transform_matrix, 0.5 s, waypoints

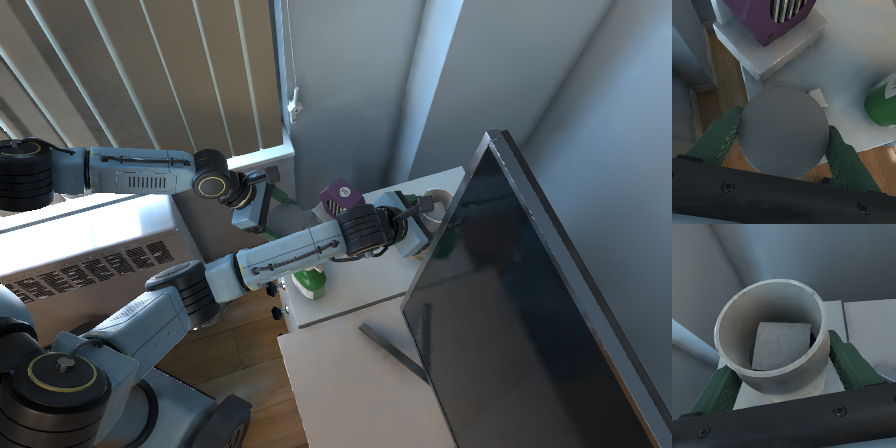R 577 -500 130, 67 -45 -59, -56 -83 0, 77. L 489 -229 22, 21 -60 -78, -94 -34 1, 78. Camera 83 -503 1029, 40 16 -90, 44 -90 4
right matrix: 0.487 -0.560 0.670 0.577 -0.327 -0.828 -0.455 -0.500 0.810 0.002 -0.586 0.130; gripper: 0.077
left matrix: 0.263 -0.942 0.208 0.489 -0.729 -0.336 -0.597 -0.229 0.632 0.006 -0.775 0.022; gripper: 0.078

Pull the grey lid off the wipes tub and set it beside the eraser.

right matrix: 0.487 -0.560 0.670 0.577 -0.326 -0.828 -0.455 -0.500 0.810 0.003 -0.586 0.129; gripper: 0.110
left matrix: 0.262 -0.942 0.212 0.489 -0.733 -0.337 -0.591 -0.229 0.628 -0.001 -0.778 0.019; gripper: 0.100
